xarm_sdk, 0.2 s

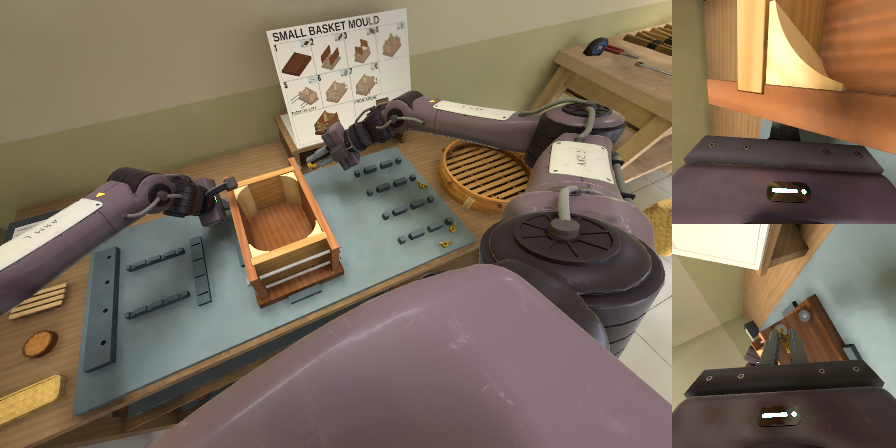R 593 -300 145, 48 66 -58, -53 -31 -79, 14. L 653 -43 72, 43 -35 -84, -85 16 -50, 0. Base. Head -35 56. Camera 115 -43 638, 46 -32 -83, -57 -82 0
right.set_servo_cartesian([593.0, -299.5, 145.5, -126.2, 11.5, -44.6])
right.set_gripper_position(109)
left.set_servo_cartesian([652.7, -42.7, 71.9, -149.1, -13.0, -108.6])
left.set_gripper_position(0)
base.move(0.0, 0.0, 0.0)
head.move(-34.8, 55.9)

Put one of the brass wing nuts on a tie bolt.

right.set_servo_cartesian([587.8, -302.3, 119.1, -125.8, 26.9, -52.3])
right.set_gripper_position(0)
left.set_servo_cartesian([652.1, -43.7, 71.6, -149.0, -13.0, -108.5])
left.set_gripper_position(4)
base.move(0.1, 0.0, 0.0)
head.move(-34.7, 55.9)
